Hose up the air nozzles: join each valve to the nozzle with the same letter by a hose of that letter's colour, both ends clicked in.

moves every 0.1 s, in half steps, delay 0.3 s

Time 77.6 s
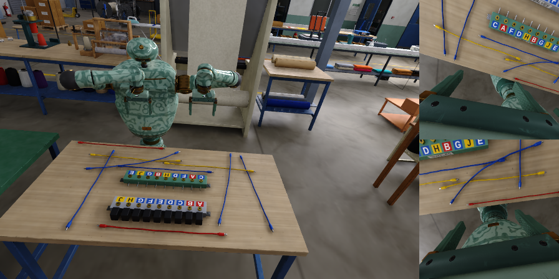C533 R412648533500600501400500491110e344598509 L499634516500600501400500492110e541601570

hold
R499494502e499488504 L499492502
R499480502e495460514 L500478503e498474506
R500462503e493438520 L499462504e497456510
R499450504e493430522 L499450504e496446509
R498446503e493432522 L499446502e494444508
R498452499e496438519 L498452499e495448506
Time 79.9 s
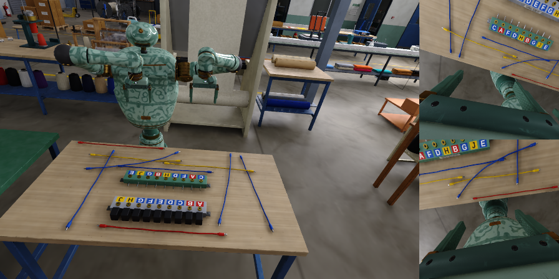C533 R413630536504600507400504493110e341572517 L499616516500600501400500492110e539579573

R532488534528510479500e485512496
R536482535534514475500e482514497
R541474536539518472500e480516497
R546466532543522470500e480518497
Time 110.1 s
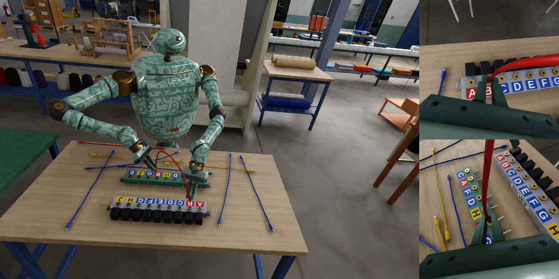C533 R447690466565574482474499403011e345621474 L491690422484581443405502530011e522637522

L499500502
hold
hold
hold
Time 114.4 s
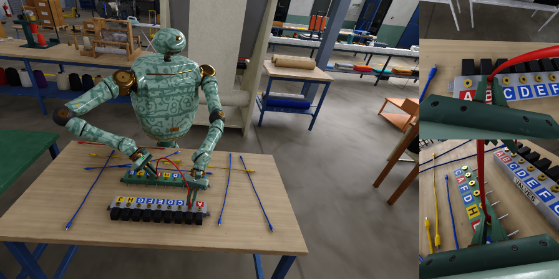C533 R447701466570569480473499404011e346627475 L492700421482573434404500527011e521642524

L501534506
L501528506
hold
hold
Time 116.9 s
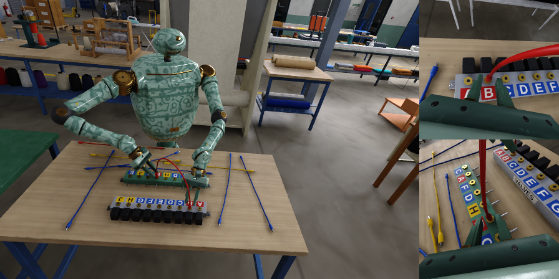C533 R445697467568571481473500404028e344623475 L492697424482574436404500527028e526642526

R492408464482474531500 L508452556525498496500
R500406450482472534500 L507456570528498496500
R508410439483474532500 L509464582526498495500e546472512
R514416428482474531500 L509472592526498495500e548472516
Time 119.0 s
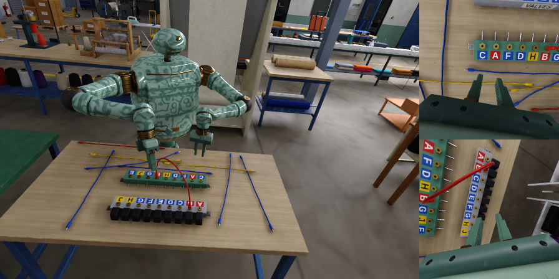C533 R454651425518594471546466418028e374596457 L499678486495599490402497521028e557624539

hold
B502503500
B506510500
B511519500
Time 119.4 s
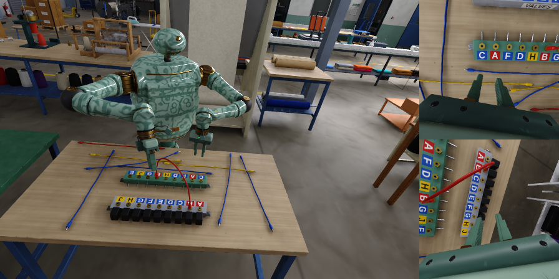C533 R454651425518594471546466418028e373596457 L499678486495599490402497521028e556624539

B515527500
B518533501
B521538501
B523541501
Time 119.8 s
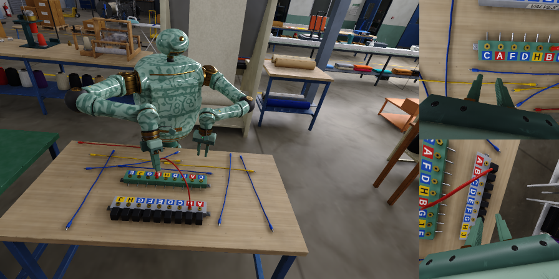C533 R462651425518594471546466418028e382596457 L507678486495599490402497521028e565624538

B524542500
B523540500
B522538501
B519534501
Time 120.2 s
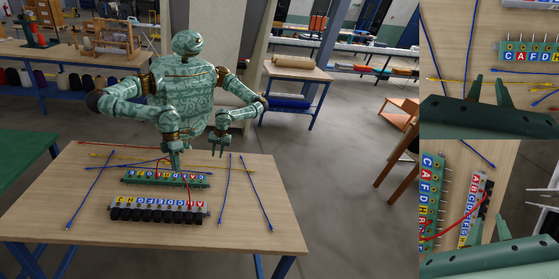C533 R483651425518594471547466418028e403596456 L528678486495599490402497520028e585624539

L497498500 B516528500
B512521500
B508514501
hold
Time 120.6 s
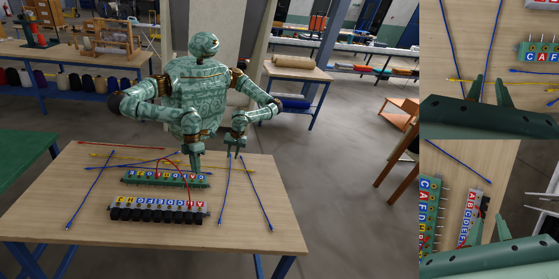C533 R502651425518594471547466419028e420596456 L547678486495599490402497520028e603624539

hold
hold
hold
hold
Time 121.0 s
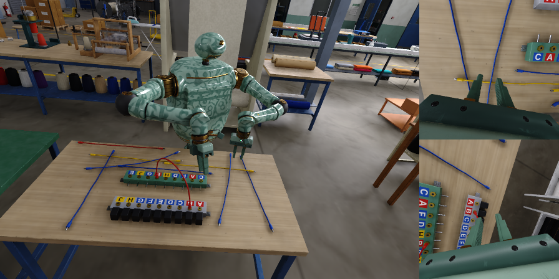C533 R505651425518594471547466419028e424596456 L549678486495599490402497520028e607624539

hold
hold
R500500497499498502500 L498500506
R509504484496492509500 L500502533508500499500
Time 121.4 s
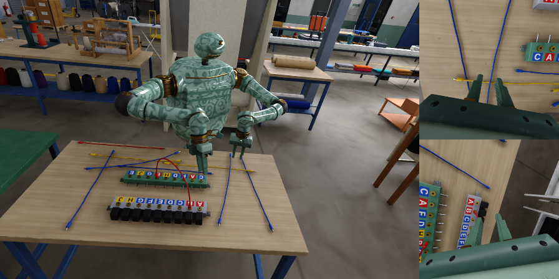C533 R505651425518594471547466419028e424596456 L549678486495599490402497520028e607624539

R521510468491486518500 L505506564517500498500
R536522452484478528500 L505508594528498496500
R548536446479472534500 L502510614535498494500
R553554452477468538500 L501516618540496493500
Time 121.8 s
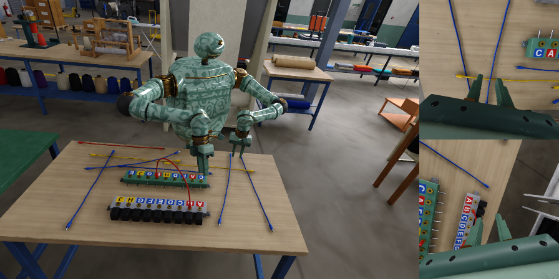C533 R507652421513594469554467423028e430596455 L549678493496600496402497520028e608623540

R552570464475468536500 L501522611543496492500
R548590476475468536500 L500528600543496492500e495506496
R544604488475468536500 L500536587543496492500e487518490
R538610499476470535500 L499546572546496492500e478526483
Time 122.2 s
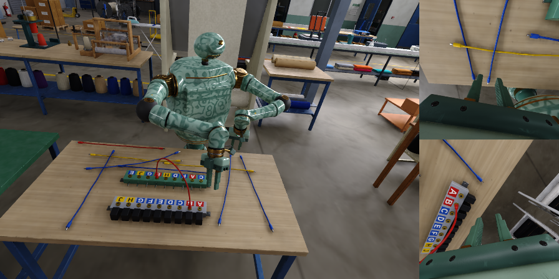C533 R518664410497589455578474443028e451602453 L550682517501597524401497516028e611619542

R532612507479472532500 L498552556546498492500e468534476
R523596510482476527500 L497552538540498493500e465536476
R513578510486480522500 L497548520532498494500e464536478
R505552506489486514500 L499538512524498495500
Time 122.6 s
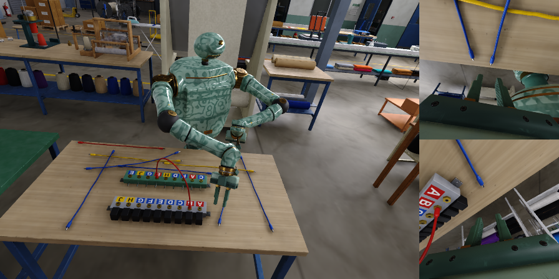C533 R526687409486578439593490465028e469616457 L550691533506584554401498513028e606624539

R499532504493490510500 L499528504515498496500
R499514502 L499514502
R500504503 L499504502501500498500
hold
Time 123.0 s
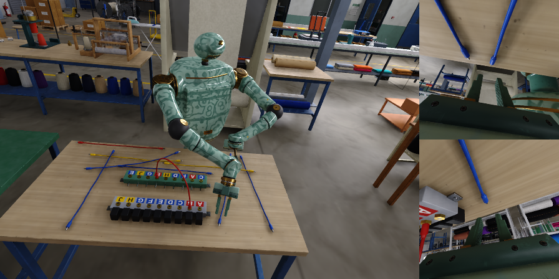C533 R528700410483571432597500476028e476625461 L550700536508571570401500511028e600631535

hold
R500516503 L500514500
R500532503500498500500 L500530500
R499538504 L500538500
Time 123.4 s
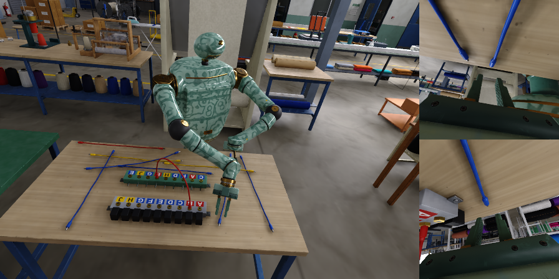C533 R528701410483571431597500476028e476625462 L550701536508571570401500511028e599631535

R499534504 L498536499
R500530503 L497530500
R502522501 L499522502
R500514500 L500516500499500502500
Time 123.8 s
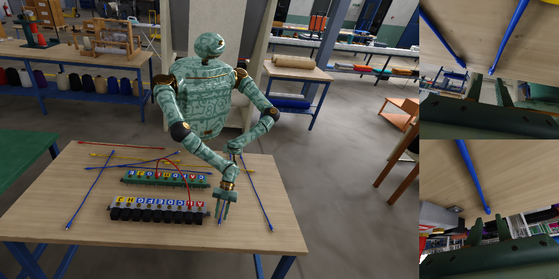C533 R528708411484571431597500477028e478630464 L550708536508571570401500511028e597636535

R499512502 L500512500
hold
hold
R499508502502500501472 L500508500500500500472
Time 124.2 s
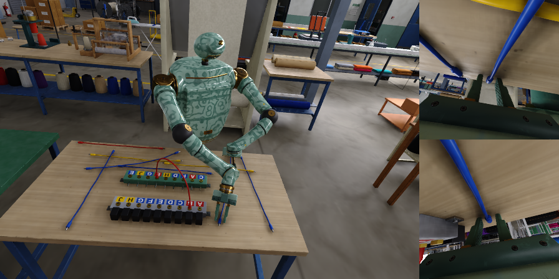C533 R528711411484570431597500477028e479633466 L550712536508571570401499512028e596638536

hold
L500508500498500499500
hold
hold
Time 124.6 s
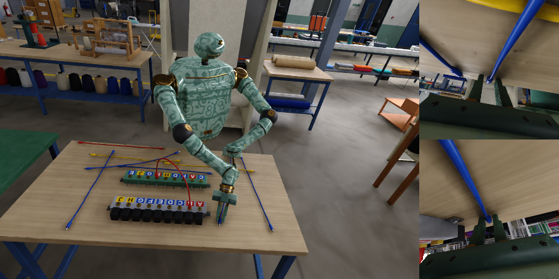C533 R528711411484570430597500477011e480633466 L550712536508570571401499512012e596638536

hold
R496486499509508492500 L499494502492500501500
R494460498513516482500e475460474 L497476498484502505500e527488518
R492426494516522472500e457438460 L493454490476504509500e534474518
R484410495520528467500 L489442484470506510500e535464514
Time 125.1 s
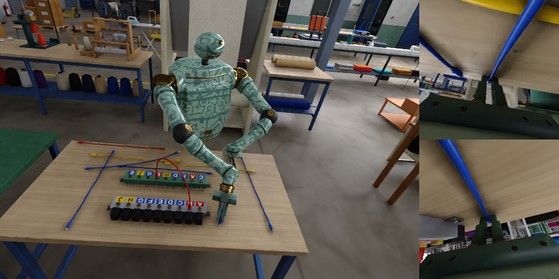C533 R528711411484571431597499477011e478632465 L550711536508571570401500512011e597638536

R472410494523532462500 L482440474467508510500e527464508
R463416492523534462500 L478442463467508510500e518470503
R453424492523534462500 L474446455467508510500
R448434493523532462500 L471452448466508512500
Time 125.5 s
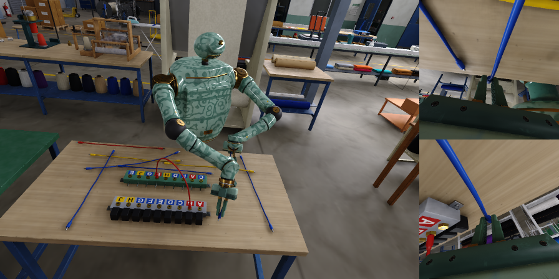C533 R526696410489582443590483459011e466619457 L548701533505584554401496516011e604631539

R441442496524532461500 L467456440464508511500
R435450496524532461500 L464462435464508511500
R431462496523532462500 L458468429463508512500
R430470497523532462500 L456472425463508512500e483516490
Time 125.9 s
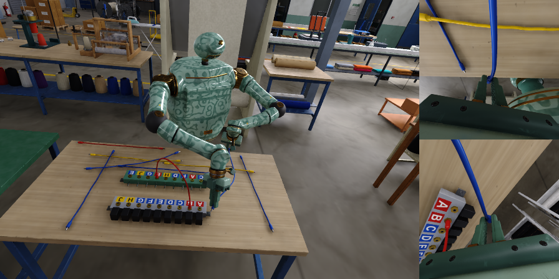C533 R515680409503591460569469435011e445611453 L542690522500595531403492523011e605626538

R429480502523532462500 L453476422462508511500e478526489
R428490503523532462500 L451482418460508513500
R430500507523532462500 L448490416460510513500
R434510511523530462500 L446496415460510513500
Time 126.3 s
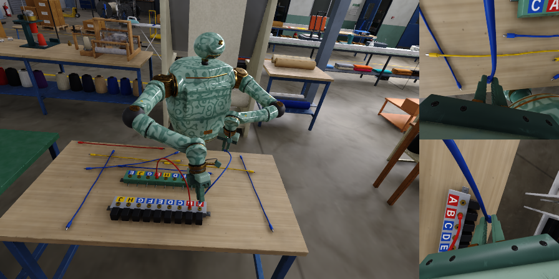C533 R501672408522594473541466415011e423610456 L533683506492600504406492532011e601629535

R442522517523530462500 L445504416458508513500
R449532522523530462500 L445510416458508513500
R461544528523530462500 L443520420456510515500
R475554534522530464500 L444530428458510513500
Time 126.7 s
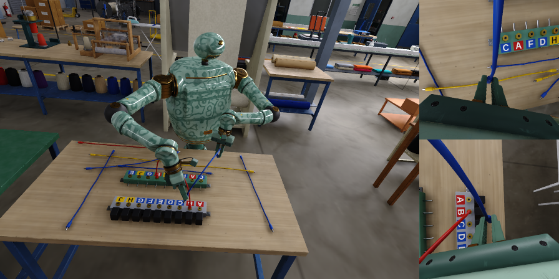C533 R486673410543588481510475404011e404612465 L521681487482595476409493540011e594637534

R491558536517526470500 L454534445462508511500
R505554534514520478500 L465534464470508510500
R512544527509514484500 L477532480480506507500
R514530518506508489500 L488526493488502503500
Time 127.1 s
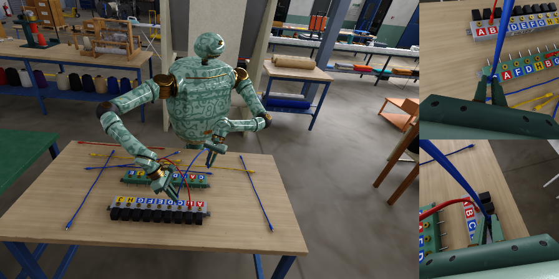C533 R478684416562577483482492402011e395617472 L509686470471581450412498548011e586649536

R507514510 L496516499
R502504504 L497506500
Re502494497 L499502502
hold
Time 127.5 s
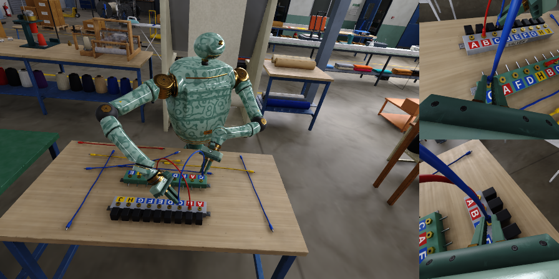C533 R481692421568571482473501404011e395620473 L505692466466572440414501550011e584654539

hold
R500498500
hold
L502500501
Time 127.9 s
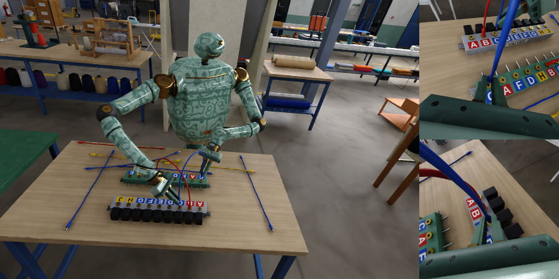C533 R481693421568571482473501404011e396619473 L504692466466572440414501550011e583654539

hold
hold
hold
R503504502 L498508503
R508510503 L494516505
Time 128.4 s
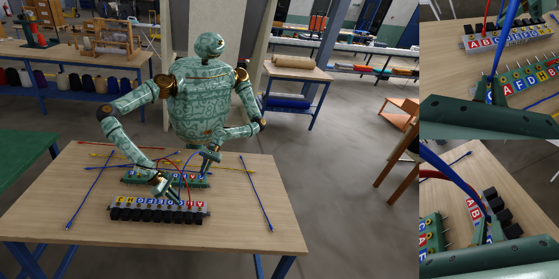C533 R481693421568571482473501404011e396619473 L505692466466572440414501550011e584654539

R506512502 L494518505
R502512501 L498516503
R502510501 L499512502
R502508501 L499508502
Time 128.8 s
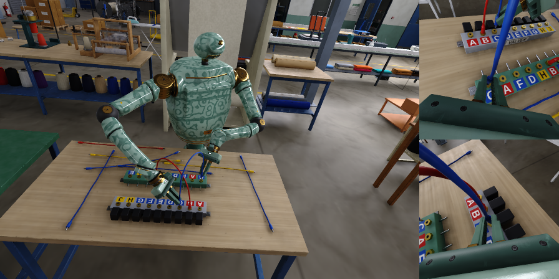C533 R482694421568571482473501404011e397620472 L504695467466572440414501550011e583656540

R500506500 L499508502
R499508502 L500510503
R499510502 L502510501
R500510500 L500510500
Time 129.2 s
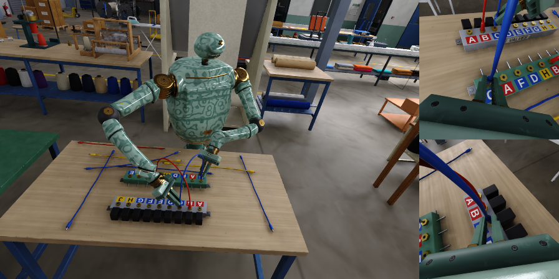C533 R482696421568571482473501404011e397621472 L503697467466572440414501550011e582657541

R502510501
hold
hold
hold
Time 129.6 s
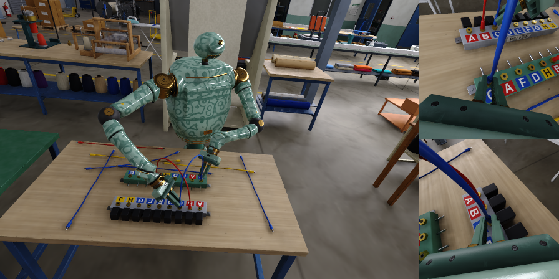C533 R482697421568570481473501404011e398622472 L504698467466572440414501550011e582657541

R502516501 L500516500
R502524501 L500526500
R500528503 L499528502
R499534502 L499534502
R499536502 L500536500
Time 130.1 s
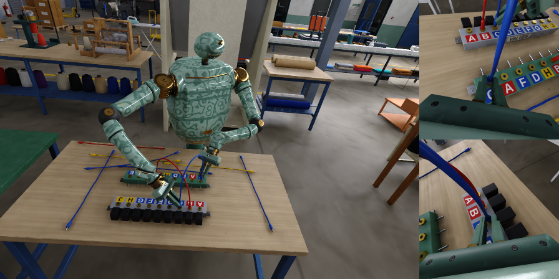C533 R482698421568570481472501404011e398623472 L504699467466572439414501550011e582658542

R500530503 L500536500
R499530502
hold
hold
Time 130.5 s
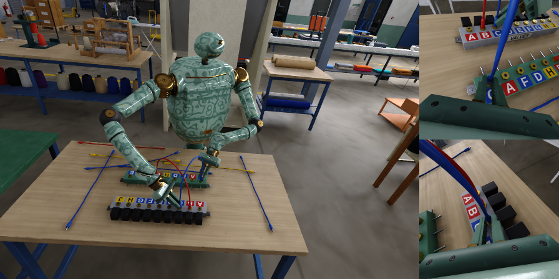C533 R482700421570569480472500404011e398624472 L504701467465570438413501550011e581659543

hold
R499516502 L500516500
R499504502 L500506500
R502498501 L500498500
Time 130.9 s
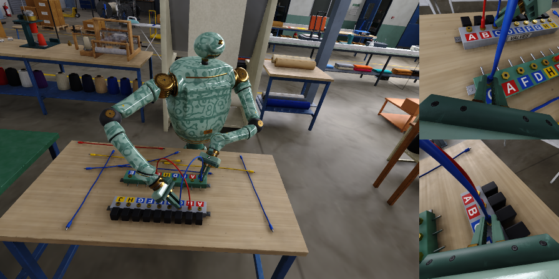C533 R482700421570569480472500404011e398625472 L504701467465570438413501550011e581659543

R502492501 L500494500
L500492500500500500500
hold
hold
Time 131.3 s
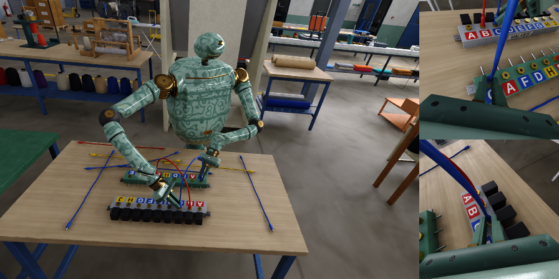C533 R482700421568571482473501404011e398623472 L504701467466573440414500550011e582659542

R500498503500500500500 L500498503500500500500
hold
hold
hold
hold
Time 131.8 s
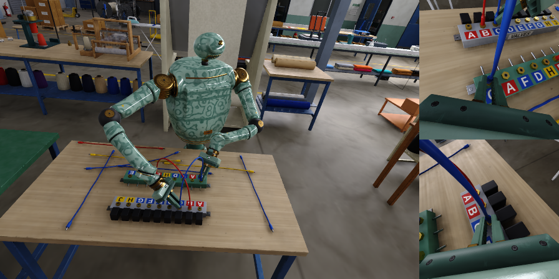C533 R482700421568571482473501404011e398623471 L504701467466573441414500550011e581658542

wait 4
R500498503500500500517 L500498503500500500517
hold
hold
hold
R494494501 L502494504
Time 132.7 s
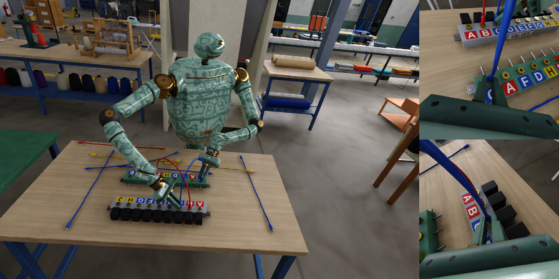C533 R482700421568571482473501404028e398623471 L503701467466573441414500550028e581658542

R482478504 L508478513497500500500
R472464507499498502500 L512466521501500498500
R467456508497496510500 L515460526510500493500
R452454504496492525500 L517460530524502485500
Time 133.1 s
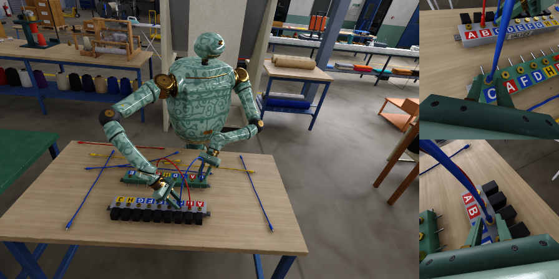C533 R481699421568571482473501404028e397622472 L504700468466573441414500550028e583658543

R428456499497486540500 L524464541537502478500
R411462498496482549500 L529468554543502472500e504436448
R408474503496482552500 L535478564544502471500
R413486512496482552500 L537488570544502471500
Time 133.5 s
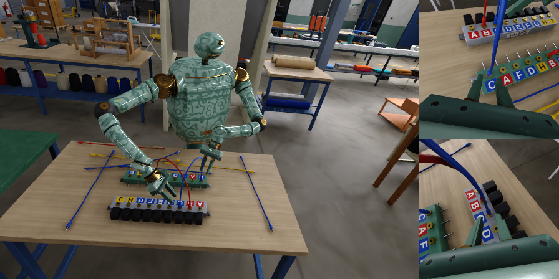C533 R472689423559579483478496403028e391614476 L508691474471582450414501551028e586651538

R420496520496480552500 L541496576546502472500
R435500524497484548500 L539500572542502474500
R455502524496486539500 L533500560534502478500
R472502517496490525500 L522500541524502485500
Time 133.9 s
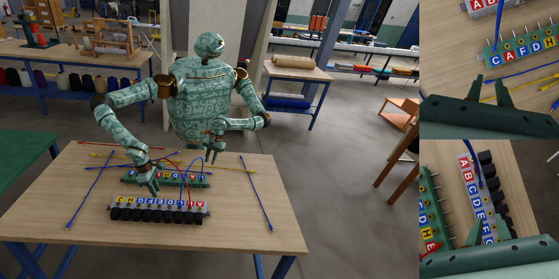C533 R450685425523596487497487401028e387610479 L517688490492598483416502554028e587638529

R488502509499496512500 L510500520
hold
hold
L500500500
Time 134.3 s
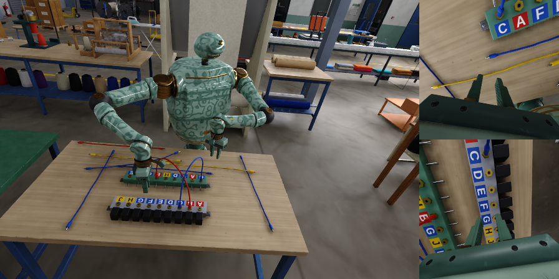C533 R444685429505599485507485401028e387610479 L522688499503600500417502555028e587632526

hold
hold
L499500502
hold
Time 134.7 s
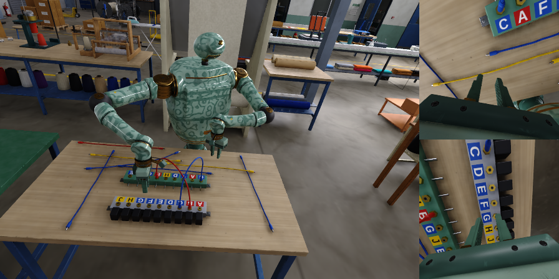C533 R444686429504599485507485401028e387610479 L522688499503600501417502555028e587632526

L499500502
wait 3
B499497498
B496493495
B494488492
B492483489
B489478487
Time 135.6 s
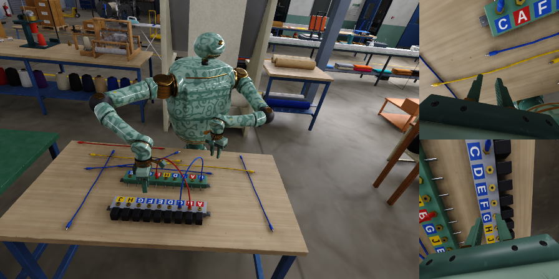C533 R443685429504599485507485401028e385610480 L521688499503600501417502556028e585632526

B487474484
B485471481
B484468479
B483465478
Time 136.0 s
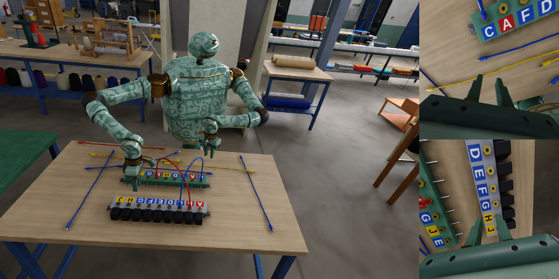C533 R428686430503599485503485401028e371610484 L509688498503600501419502558028e573632521

B482464477
B481463476
B481463476
B481463476
